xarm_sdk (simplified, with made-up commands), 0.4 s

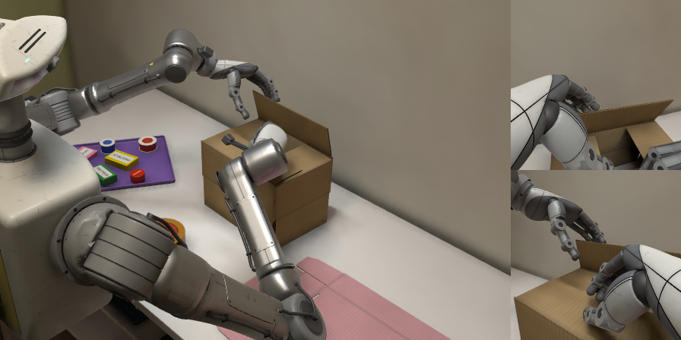R 650 75 215, 18 66 -73, 91 16 37, 17, tips 16 34 134, 25 67 135, 6 67 135, -12 66 131. L 733 136 278, 4 -64 -76, -99 5 -9, 76, tips 11 -6 134, 25 -97 135, 7 -99 135, -11 -100 131. Base. Camera -316 -870 1046, 60 58 -55, 70 -71 1
right.set_servo_cartesian([649.6, 75.3, 215.5, 153.1, -35.0, 116.3])
right.set_gripper_position(137)
right.move_thumb(15.8, 33.9, 134.2)
right.move_index(24.6, 66.7, 135.3)
right.move_middle(6.5, 67.0, 135.4)
right.move_ring(-11.7, 66.4, 131.4)
left.set_servo_cartesian([733.0, 135.6, 277.9, -172.9, -39.8, -97.1])
left.set_gripper_position(623)
left.move_thumb(11.3, -5.9, 133.9)
left.move_index(25.1, -97.2, 135.3)
left.move_middle(7.0, -98.8, 135.1)
left.move_ring(-10.7, -99.9, 131.2)
base.move(0.0, 0.0, 0.0)

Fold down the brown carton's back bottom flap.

right.set_servo_cartesian([651.6, 75.8, 207.7, 153.5, -34.8, 116.0])
right.set_gripper_position(199)
right.move_thumb(14.6, 26.9, 135.7)
right.move_index(24.6, 66.9, 135.4)
right.move_middle(6.6, 67.3, 135.1)
right.move_ring(-11.8, 67.6, 131.7)
left.set_servo_cartesian([708.9, 136.6, 247.5, -173.9, -39.8, -96.7])
left.set_gripper_position(609)
left.move_thumb(10.8, -5.8, 133.8)
left.move_index(25.3, -96.4, 135.4)
left.move_middle(6.3, -95.7, 135.2)
left.move_ring(-11.9, -95.6, 131.0)
